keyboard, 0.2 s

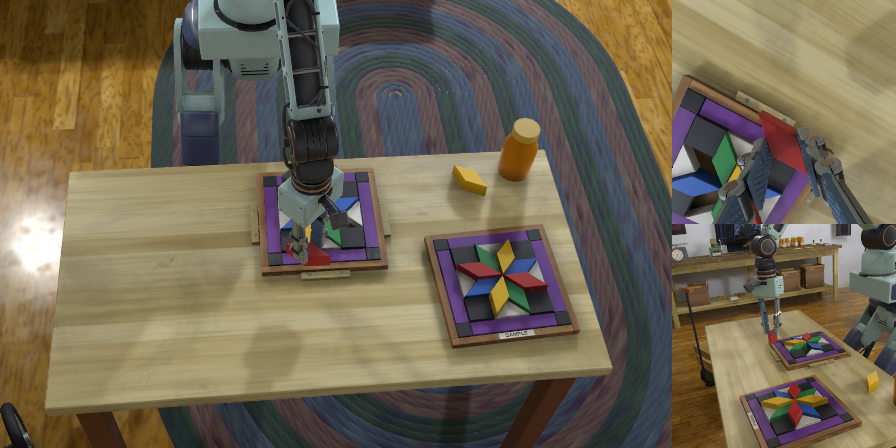R 8 1235 835, 0 100 0, -65 0 -76, 31. Base. Camera 1334, 4 81 58, 100 -4 0

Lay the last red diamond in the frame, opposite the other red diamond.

> d23 f1 w38 x6
